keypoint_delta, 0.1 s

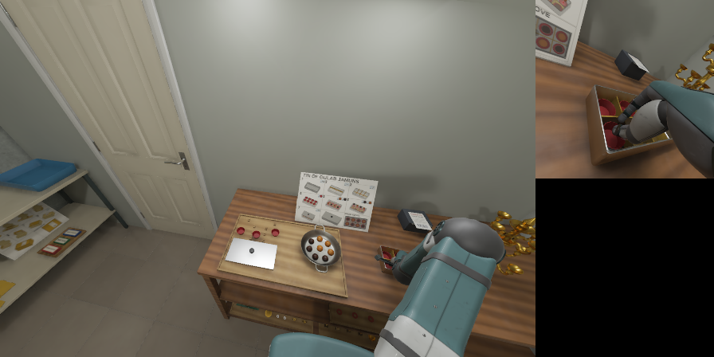R 599 850 416, 9 97 23, 79 -21 57, 1, tips 15 35 124, 16 59 126, 6 44 73. Base. Camera 890, 0 63 78, 100 0 0

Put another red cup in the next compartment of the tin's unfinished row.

R500494500504499503497501497t500500500i500499500m500500501 B500500500
